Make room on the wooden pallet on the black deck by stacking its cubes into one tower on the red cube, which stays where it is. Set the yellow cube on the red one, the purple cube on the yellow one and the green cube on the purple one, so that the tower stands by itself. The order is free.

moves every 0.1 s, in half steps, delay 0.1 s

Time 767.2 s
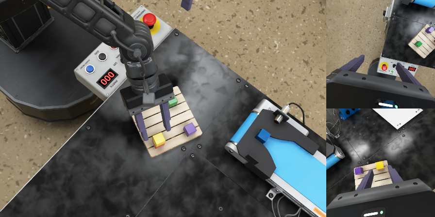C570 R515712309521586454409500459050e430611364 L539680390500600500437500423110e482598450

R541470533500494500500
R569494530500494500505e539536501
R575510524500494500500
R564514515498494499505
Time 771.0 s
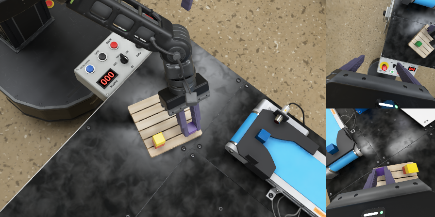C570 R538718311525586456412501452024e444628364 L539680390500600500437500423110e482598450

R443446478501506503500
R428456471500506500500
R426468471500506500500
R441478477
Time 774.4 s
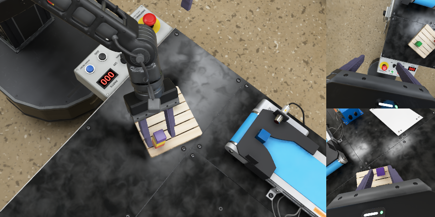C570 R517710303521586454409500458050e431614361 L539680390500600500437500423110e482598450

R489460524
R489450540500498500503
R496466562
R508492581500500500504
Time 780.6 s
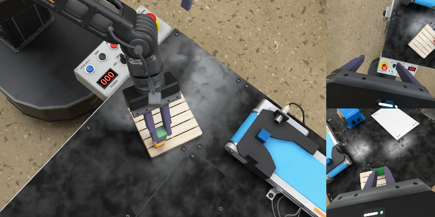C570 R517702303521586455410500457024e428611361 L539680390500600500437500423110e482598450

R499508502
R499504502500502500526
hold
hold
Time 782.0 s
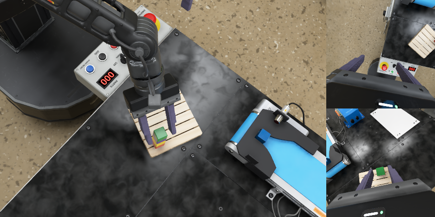C570 R516702304521587454409500458050e427610362 L539680390500600500437500423110e482598450

R482428536500500500540
R481414540
R481408540500500500538
R483416534
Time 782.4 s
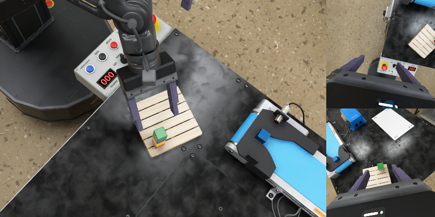C570 R513686312521586454409500458086e419601366 L539680390499600500437500423110e482598450

R484434525
R490458515
R495478508
hold
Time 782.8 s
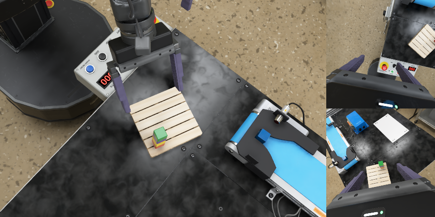C570 R510673316521586454409500458110e415598368 L539680390500600500437500423110e482598450

hold
hold
hold
hold
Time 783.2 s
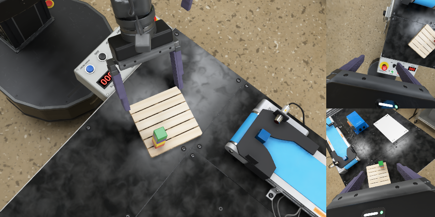C570 R510673316521586454409500458110e415598369 L539680390500600500437500423110e482598450

hold
hold
hold
hold
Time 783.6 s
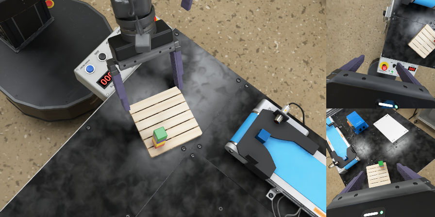C570 R510673316521586454409500458110e415598368 L539680390500600500437500423110e482598450

hold
hold
hold
hold
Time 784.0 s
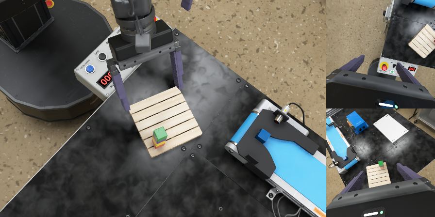C570 R510673316521586454409500458110e415598368 L539680390500600500437500423110e482598450

done
